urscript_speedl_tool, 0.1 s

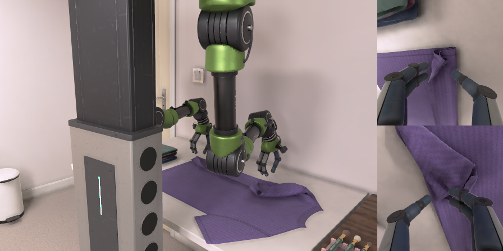R 342 508 1244, 0 100 0, -83 0 -56, 33, tips 0 -26 146, 12 25 147, -12 25 147. L 63 525 1543, -17 97 -18, 82 24 51, 43, tips 0 31 146, 12 -29 147, -12 -30 147. Base. Camera 590, 0 25 97, 100 -1 0

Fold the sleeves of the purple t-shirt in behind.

speedl(in_tool([-0.016, -0.004, 0.054, -0.04, 0.05, -0.12]), a=5) # right
rq_move(188) # right
set_thumb([0.000, 0.000, 0.000]) # right
set_index([0.000, 0.000, 0.000]) # right
set_middle([0.000, 0.000, 0.000]) # right
speedl(in_tool([0.003, 0.003, 0.030, 0.11, -0.07, -0.02]), a=5) # left
rq_move(167) # left
set_thumb([0.000, 0.000, 0.000]) # left
set_index([0.000, 0.000, 0.000]) # left
set_middle([0.000, 0.000, 0.000]) # left
set_base([0.000, 0.000, 0.00])
